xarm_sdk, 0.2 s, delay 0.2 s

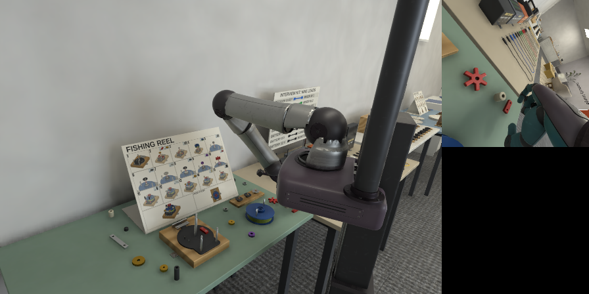R 154 -335 41, -29 12 -95, -36 -93 0, 29, tips 16 16 107, 16 77 108, 6 43 74, -10 40 66, -21 39 60. Base. Camera 17 857 732, 36 -86 -35, -91 -41 6
arm.set_servo_cartesian([154.0, -335.1, 41.5, -179.9, 18.4, -21.1])
arm.set_gripper_position(256)
arm.move_thumb(15.5, 16.3, 107.0)
arm.move_index(16.0, 77.1, 107.7)
arm.move_middle(6.5, 43.2, 74.1)
arm.move_ring(-9.6, 39.9, 66.1)
arm.move_little(-21.0, 38.7, 59.7)
base.move(0.0, 0.0, 0.0)

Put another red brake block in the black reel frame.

arm.set_servo_cartesian([140.2, -353.5, 22.7, -180.0, 20.3, -26.7])
arm.set_gripper_position(257)
arm.move_thumb(15.6, 16.3, 107.1)
arm.move_index(15.9, 76.8, 107.4)
arm.move_ring(-9.7, 40.4, 65.4)
arm.move_little(-20.8, 38.6, 59.8)
